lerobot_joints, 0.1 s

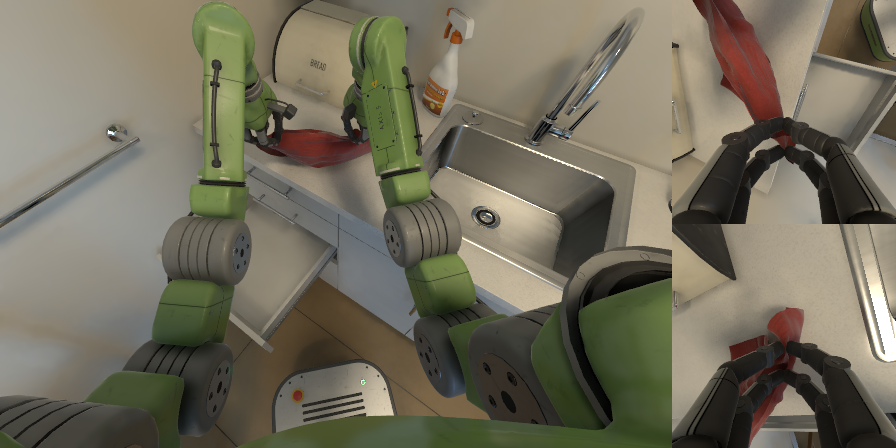R joints -4 17 73 37 126 137 -77, 651 -169 1023, 34 -2 -94, -83 -48 -29, 0, tips 18 -6 147, 18 9 148, -18 4 147, -18 -5 147. L joints -15 27 66 39 61 -149 44, 637 51 1052, 30 -7 -95, -81 52 -29, 0, tips 18 3 147, 18 -5 148, -18 -6 147, -18 8 147. Torso joints 642. Camera 104 -13 1475, 53 -9 -84, -17 -98 0
{"right_j1.pos": -4.1, "right_j2.pos": 17.5, "right_j3.pos": 73.1, "right_j4.pos": 36.5, "right_j5.pos": 125.6, "right_j6.pos": 136.7, "right_j7.pos": -77.4, "right_grip.pos": 0, "right_thumb_x.pos": 18.5, "right_thumb_y.pos": -6.2, "right_thumb_z.pos": 147.1, "right_index_x.pos": 18.4, "right_index_y.pos": 8.9, "right_index_z.pos": 147.9, "right_middle_x.pos": -18.4, "right_middle_y.pos": 3.7, "right_middle_z.pos": 147.2, "right_ring_x.pos": -18.4, "right_ring_y.pos": -5.2, "right_ring_z.pos": 147.5, "left_j1.pos": -15.0, "left_j2.pos": 26.6, "left_j3.pos": 65.6, "left_j4.pos": 39.0, "left_j5.pos": 60.8, "left_j6.pos": -149.4, "left_j7.pos": 44.3, "left_grip.pos": 0, "left_thumb_x.pos": 18.3, "left_thumb_y.pos": 3.2, "left_thumb_z.pos": 146.7, "left_index_x.pos": 18.4, "left_index_y.pos": -5.5, "left_index_z.pos": 148.0, "left_middle_x.pos": -18.4, "left_middle_y.pos": -5.7, "left_middle_z.pos": 147.0, "left_ring_x.pos": -18.4, "left_ring_y.pos": 8.0, "left_ring_z.pos": 146.7, "t1.pos": 642.0}

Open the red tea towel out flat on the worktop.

{"right_j1.pos": -5.0, "right_j2.pos": 8.8, "right_j3.pos": 78.5, "right_j4.pos": 38.4, "right_j5.pos": 122.2, "right_j6.pos": 138.7, "right_j7.pos": -80.2, "right_grip.pos": 0, "right_thumb_x.pos": 18.4, "right_thumb_y.pos": 27.0, "right_thumb_z.pos": 123.6, "right_index_x.pos": 18.4, "right_index_y.pos": -39.0, "right_index_z.pos": 109.1, "right_middle_x.pos": -18.4, "right_middle_y.pos": -41.5, "right_middle_z.pos": 108.0, "right_ring_x.pos": -18.4, "right_ring_y.pos": 40.9, "right_ring_z.pos": 108.1, "left_j1.pos": -15.7, "left_j2.pos": 17.9, "left_j3.pos": 70.6, "left_j4.pos": 43.0, "left_j5.pos": 62.9, "left_j6.pos": -152.1, "left_j7.pos": 40.4, "left_grip.pos": 0, "left_thumb_x.pos": 18.4, "left_thumb_y.pos": -30.5, "left_thumb_z.pos": 121.6, "left_index_x.pos": 18.4, "left_index_y.pos": 42.9, "left_index_z.pos": 106.3, "left_middle_x.pos": -18.4, "left_middle_y.pos": 40.0, "left_middle_z.pos": 109.1, "left_ring_x.pos": -18.4, "left_ring_y.pos": -37.8, "left_ring_z.pos": 109.4, "t1.pos": 641.5}
